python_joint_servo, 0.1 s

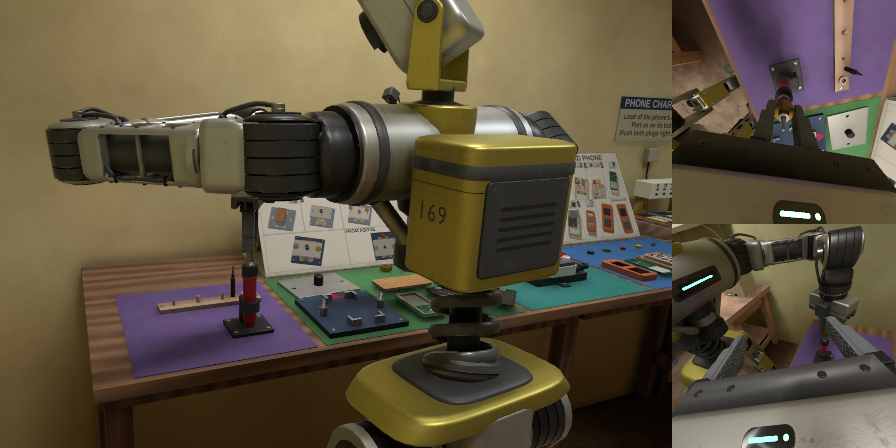R joints 37 35 -16 116 -55 87 -48, 320 -77 326, -35 91 -23, 92 38 8, 110. L joints 85 39 -83 117 -91 96 135, 373 118 169, -1 0 -100, 84 -54 -1, 24. Torso joints 419. Base. Camera -528 505 452, 82 -52 -24, -52 -85 5
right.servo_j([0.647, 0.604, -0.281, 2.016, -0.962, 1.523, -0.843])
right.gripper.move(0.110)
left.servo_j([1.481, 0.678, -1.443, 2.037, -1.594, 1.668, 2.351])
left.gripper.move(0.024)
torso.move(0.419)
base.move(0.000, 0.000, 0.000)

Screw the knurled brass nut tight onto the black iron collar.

left.servo_j([1.449, 0.680, -1.466, 2.037, -1.637, 1.641, 2.349])
left.gripper.move(0.000)
